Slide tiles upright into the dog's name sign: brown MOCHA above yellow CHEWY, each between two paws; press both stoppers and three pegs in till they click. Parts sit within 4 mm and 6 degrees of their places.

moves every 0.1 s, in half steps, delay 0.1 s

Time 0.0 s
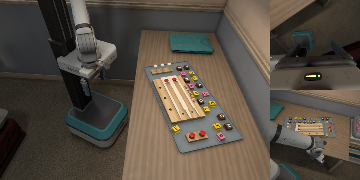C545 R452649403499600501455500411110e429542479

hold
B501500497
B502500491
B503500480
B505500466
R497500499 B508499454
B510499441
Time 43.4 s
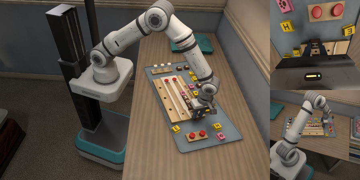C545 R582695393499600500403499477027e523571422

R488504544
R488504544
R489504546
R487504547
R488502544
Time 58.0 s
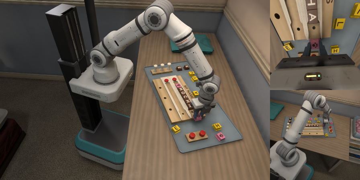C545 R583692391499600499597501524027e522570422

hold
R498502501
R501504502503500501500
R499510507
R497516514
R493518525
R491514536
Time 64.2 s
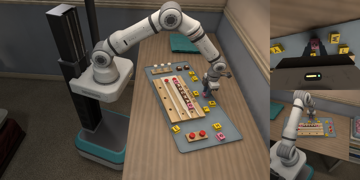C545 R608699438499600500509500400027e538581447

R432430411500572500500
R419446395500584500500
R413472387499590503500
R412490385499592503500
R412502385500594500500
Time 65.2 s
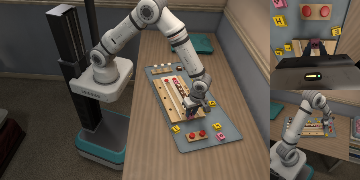C545 R571690390500600500405500470027e515564423

R492508491
R499502498500502500500
R500500500
R500500500
hold
R500500500
R500504500
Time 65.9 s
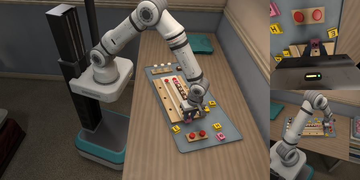C545 R569692388500600500403500476027e515565420

R498510505
R497518514
R494520526
R491514536
R490506543
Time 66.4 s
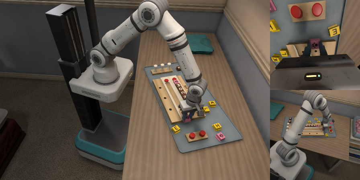C545 R568696392500600500403500476027e516566421

R489504546
R489504546
R487504547
R488504544
R489502541
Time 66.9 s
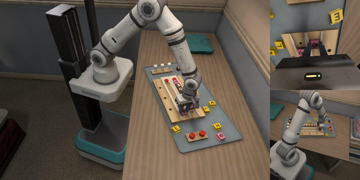C545 R565696403500600499403500476027e516563426

R492502532
R494500522
R498500512502500499512
R500500504
hold
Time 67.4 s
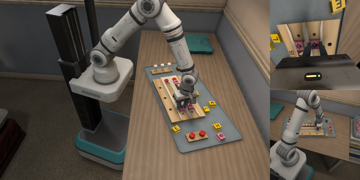C545 R564696409500600500403500476028e515561430

hold
hold
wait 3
R500490500
R502480506500498500500
R507466521500490500500
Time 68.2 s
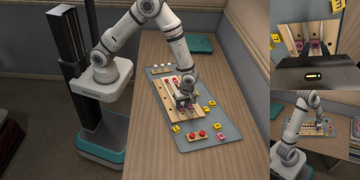C545 R564695409500600500403500476039e515561430

R516460543500480500500
R530470576500462500500
R544484603500448500500
R550496624501438502500
R553500632500434500500
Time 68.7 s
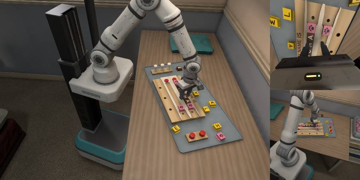C545 R571688426500600500414500449039e514557439

R555500635500430500500
R556500637500430500500
R556500637502430499500
R555502635502432499500
R555502635502432499500
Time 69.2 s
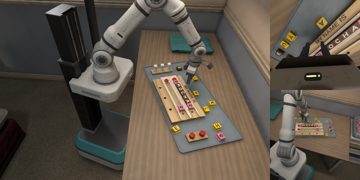C545 R585688460500600500459499409039e521561456

R553508632502434499500
R546520615503442501500
R539530592502452499500
R526530561502468499500
R514520533500482500500
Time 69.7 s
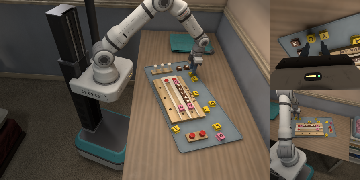C545 R597693488499600500508500400039e529571471

R505508511
R501502502
hold
hold
hold
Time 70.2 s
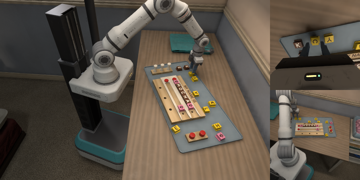C545 R598694490499600500513500401039e531574474

R500504500
R500512500499500498500
R502524499
R502532499
R502530499
R500520500500500500480
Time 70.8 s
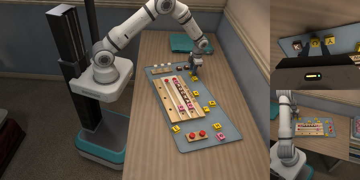C545 R598699490500600500513500401039e533576474

hold
R500504500
hold
hold
hold
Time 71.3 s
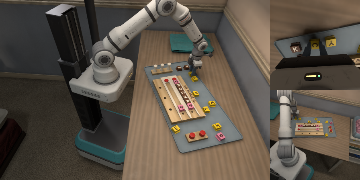C545 R598701490500600500513500401027e534578475

hold
R500502500500500500490
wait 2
R499492498
R498478494499498498500
R493454479499490498500
R487436460500480500500
R480438426500466500500
